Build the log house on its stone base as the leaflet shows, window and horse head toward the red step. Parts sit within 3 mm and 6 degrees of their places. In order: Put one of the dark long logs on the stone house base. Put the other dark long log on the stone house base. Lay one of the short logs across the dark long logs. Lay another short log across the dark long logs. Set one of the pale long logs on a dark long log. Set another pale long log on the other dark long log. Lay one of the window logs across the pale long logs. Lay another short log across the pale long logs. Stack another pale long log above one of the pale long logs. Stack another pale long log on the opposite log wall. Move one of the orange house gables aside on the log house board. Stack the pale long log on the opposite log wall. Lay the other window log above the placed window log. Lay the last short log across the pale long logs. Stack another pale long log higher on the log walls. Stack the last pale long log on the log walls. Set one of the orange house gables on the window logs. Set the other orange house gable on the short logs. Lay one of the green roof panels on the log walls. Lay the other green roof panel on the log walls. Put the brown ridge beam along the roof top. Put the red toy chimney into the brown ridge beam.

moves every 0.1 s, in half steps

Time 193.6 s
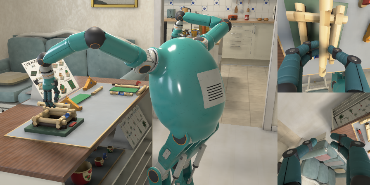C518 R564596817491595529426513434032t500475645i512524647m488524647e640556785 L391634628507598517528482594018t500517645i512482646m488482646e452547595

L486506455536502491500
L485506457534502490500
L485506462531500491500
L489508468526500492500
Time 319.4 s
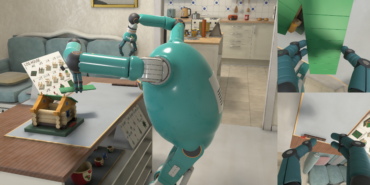C518 R479596762477595521405482475034t500474645i512525647m488525647e562554773 L413624668500600501466500594080t500551646i512453647m488454647e431573596

L485450471510512498500
L475444455515518496500
L469450441520522496500
L465460434522524495500
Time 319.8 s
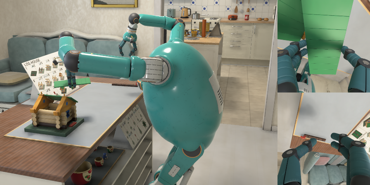C518 R479596762477595521405482475034t500474645i512525647m488525647e562554773 L408613657503599513479488597080t500551646i512453647m488454647e431570584

L464466432524526496500
L463472433523526498500
L463478433525524499500
L464484432525524499500
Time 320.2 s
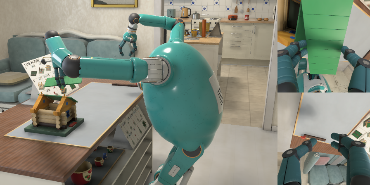C518 R479596762477595521405482475034t500474645i512525647m488525647e562554773 L400608643509595530497470595080t500551646i512453647m488453647e433572567

L464490432526524501500
L462496431526524501500
L461504433525524503500
L463512433527524504500
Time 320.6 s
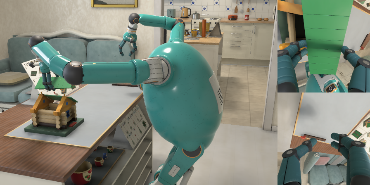C518 R479596762477595521405482475034t500474645i512525647m488525647e562554773 L392607629514588546514452587080t500551646i512453647m488453647e436576555

L468522442524520505500
L475532455518516504500
L484534472512510503500
L493532488
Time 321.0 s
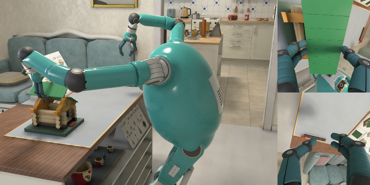C518 R479596762477595521405482475034t500474645i512525647m488525647e562554773 L388614620517582555524443578080t500551646i512453647m488453647e439582549

L496518494
L499506497500500500500
hold
hold
L498514490499500502500
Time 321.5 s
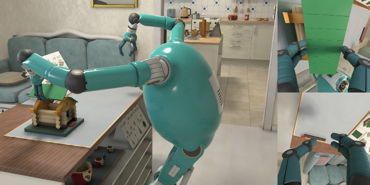C518 R479595762477595521405482475034t500474645i512525647m488525647e562554773 L388615620518582555524442578080t500551646i512453647m488453647e439583549

L496530480499498502500
L495540478499498502500
L495540482
L497534492
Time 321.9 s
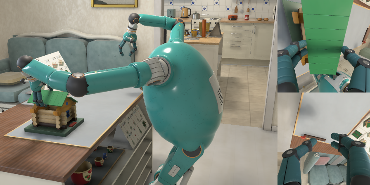C518 R479596762477595521405482475034t500474645i512525647m488525647e562554773 L387623616516582554524443579080t500551646i512453647m488453647e441586546

L501526498
L501522503
L501518503
L501514503
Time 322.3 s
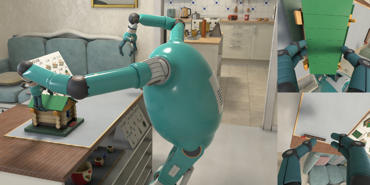C518 R479596762477595521405482475034t500474645i512525647m488525647e562554773 L387628616516582554524443579080t500551646i512453647m488453647e441588546

L501510503
L501506503
hold
hold
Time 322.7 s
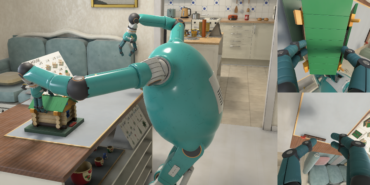C518 R479596762477595521405482475034t500474645i512525647m488525647e562554773 L387629616516582554524443579080t500551646i512453647m488453647e441589546

L498500499
L499502497
hold
hold
hold
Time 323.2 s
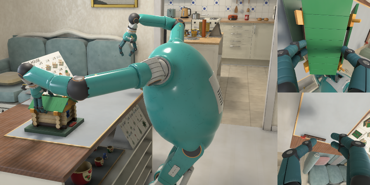C518 R479596762477595521405482475034t500474645i512525647m488525647e562554773 L387630616516582554524443579080t500551646i512453647m488453647e441589546

R499506511501494498500 Lt500493500i500505500m500505500
R498514523501486494500 Lt500499500i500500501m500500501
R496526536500480491500 Lt500502500i500498500m500498500
R492538545500474491500 Lt500503500i500497500m500497500
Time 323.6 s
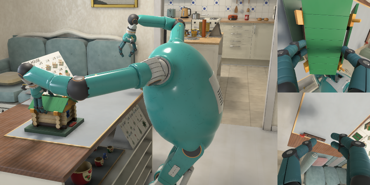C518 R479599766479596519407486467034t500474645i512525647m488525647e562554773 L387630616516582554524443579083t500552646i512452647m488452647e441589546

R493548552501470489500 Lt500504500i500497500m500497500
R493554556502466487500 Lt500505500i500494500m500494500
R492558558502466487500 Lt500503500
R492560558501466489500 L498498499t500501500
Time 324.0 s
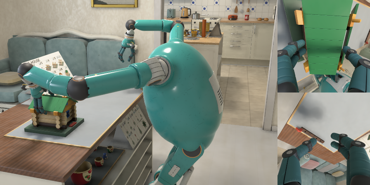C518 R477610778484598514417495445034t500474645i512525647m488525647e560557774 L387630616516582554524443579092t500556646i512447647m488447647e441589546

R491560556499464488500 L498492495
R493560556499464488500 L498484490
R493562556498464490500 L497470483
R493564556498464490500 L499454475499500502500
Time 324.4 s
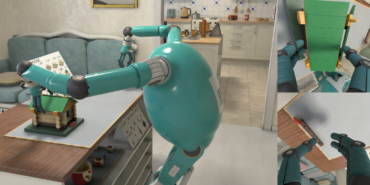C518 R475623790490599508434500425034t500474645i512525647m488525647e555564777 L387626614516582554524443579093t500556646i512446647m488446647e441587545

R491564556498466490500 L517444464489498508500
R491566556498466490500 L538440454481496515500
R493568556497464492500 L550440447477496520500e547438439
R494570555497464492500 L553448441474496521500
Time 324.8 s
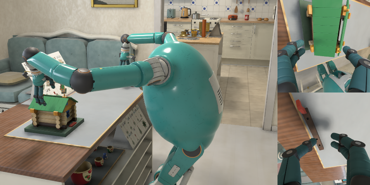C518 R474638802496600503456501410034t500474645i512525647m488525647e547576780 L393613604506589545528456585093t500556646i512445647m488446647e448577535

R492566549499468493500 L556456440473496520500
R492560540498474495500 L556460438471496519500
R496548527499482497500 L556462440473496520500
R497534516501490498500 L554464439473496520500
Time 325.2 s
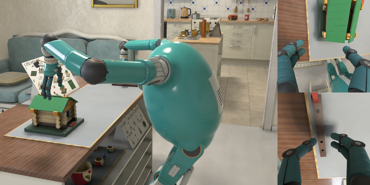C518 R472651811500600500474500403034t500474645i512525647m488525647e539586780 L404604591489596525530479593093t500556646i512445647m488446647e461566524

R499518506 L554466439473496520500
L553468441473496520500
R500500500500500500500 L548476447474498516500
L541482457479498512500
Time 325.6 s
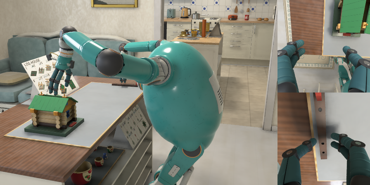C518 R472653812500600500476500403034t500474645i512525647m488525647e538587779 L415598577474597505529503596093t500556646i512445647m488446647e476557518

L528490469485498508500
L519496478490498506500
L510500489494500504500
L504500495497500501500
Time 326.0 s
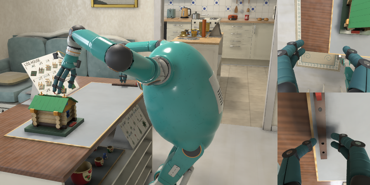C518 R472653812500600500476500403034t500474645i512525647m488525647e538587779 L420596572469595496527513595093t500556646i512445647m488446647e483553516

hold
hold
R505512504
R508522506500498500500
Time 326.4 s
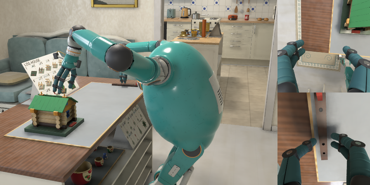C518 R473655813500600500476500403034t500474645i512525647m488525647e538587779 L420596572469595496527513595093t500556646i512445647m488446647e483553516

R505530504
R502528501e498504499
R502522501
R499510502
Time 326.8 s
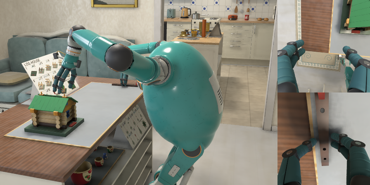C518 R473660813500600500477500403034t500474645i512525647m488525647e538589779 L420596572469595496527513595093t500556646i512445647m488446647e483553516

R500508500
hold
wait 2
Rt500505500i500495500m500495500
hold
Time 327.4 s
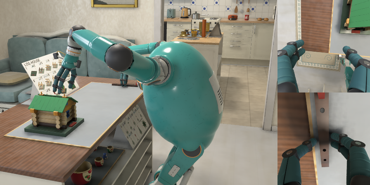C518 R473660813500600500477500403033t500475645i512524647m488524647e538589779 L420596572469595496527513595093t500556646i512445647m488446647e483553516

Ri500495500m500495500
Rt500505500i500495500m500495500
Rt500505500i500495500m500495500
Ri500495500m500494500
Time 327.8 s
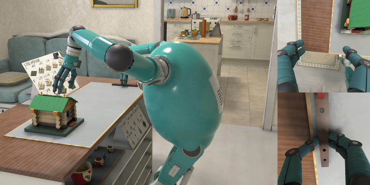C518 R473660813500600500477500403021t500480646i512519647m488519647e538589779 L420596572469595496527513595093t500556646i512445647m488446647e483553516

Rt500502499i500498499m500498499
Rt500506498i500495498m500495498
Rt500510496i500492497m500492497
Rt500511496i500492497m500492497
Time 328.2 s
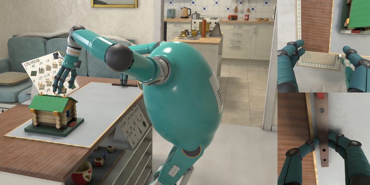C518 R473660813500600500477500403020t500481645i512518647m488518647e538589779 L420596572469595496527513595093t500556646i512445647m488446647e483553516

Rt500512496i500491497m500491497
hold
hold
R501488498t500511496
R502476496
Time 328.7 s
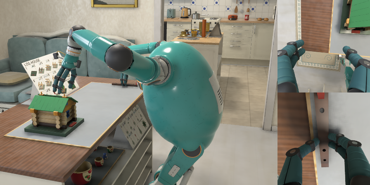C518 R473659813500600500477500403019t500481645i512518647m488518647e538589779 L420596572469595496527513595093t500556646i512445647m488446647e483553516

R507462490
R515454478
R524450469
R527454462 L500500500
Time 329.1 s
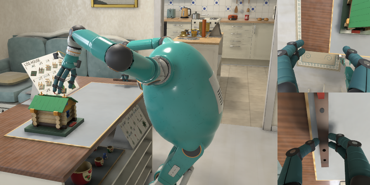C518 R477649807500600501477501403019t500481645i512518647m488518647e544582780 L420596572469595496527513595093t500556646i512445647m488446647e483553516

R525468466
R519482474
R510492485
hold
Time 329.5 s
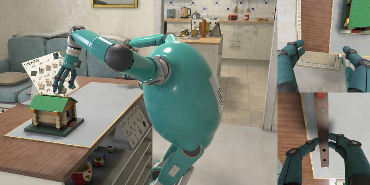C518 R480645802500600501477501403019t500481645i512518647m488518647e550576780 L420596572469595496527513595093t500556646i512445647m488446647e483553516

R502500501498502499500
hold
R500500500
B501502506
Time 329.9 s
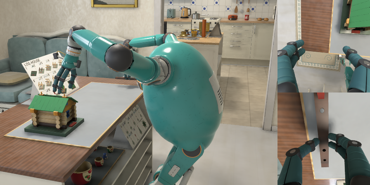C518 R480645803501600500476500403019t500481645i512518647m488518647e550576780 L420596572469595496527513595093t500556646i512445647m488446647e483553516

B503507518
B504513531
B506518543
B507522553
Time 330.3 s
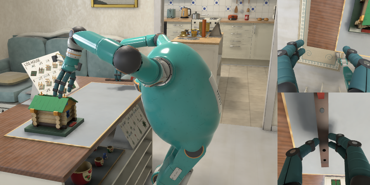C518 R460645790501600500486500401019t500481645i512518647m488518647e535576775 L424596554470595493517513598093t500556646i512445647m488446647e490553507

B508525562
B509528569
B509530575
B509531576
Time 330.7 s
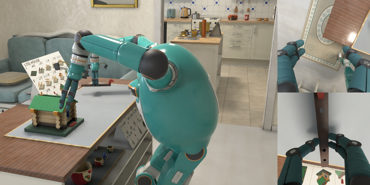C518 R422645758501600500508500400019t500481645i512518647m488518647e500576760 L437596520472595487496513599093t500556646i512445647m488446647e511553488

B510531577
B510530574
B509528570
B508526563
